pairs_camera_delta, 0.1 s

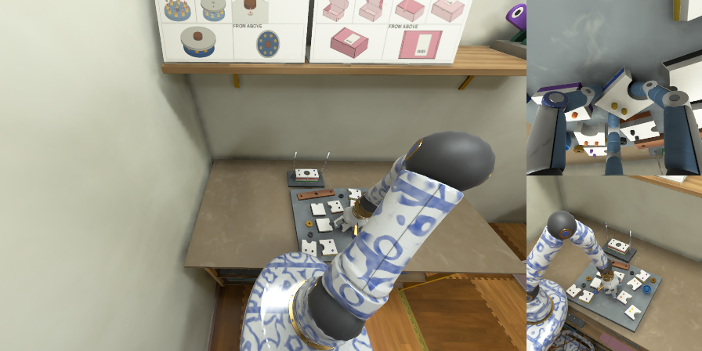R 372 218 789, 6 52 85, -68 -60 42, 45, tips 0 -28 146, 30 17 146, -26 14 146. Base. Camera 776, 0 -66 -75

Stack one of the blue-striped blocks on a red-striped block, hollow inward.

position x=+0 y=-3 z=-4 rotation rx=+0.0 ry=+0.2 rz=-0.2 grip=-17 thumb thumb_x=+0 thumb_y=+3 thumb_z=-2 index index_x=-10 index_y=-6 index_z=-2 middle middle_x=+7 middle_y=-4 middle_z=-3 | base forward=+0 left=+0 turn_left=+0.0
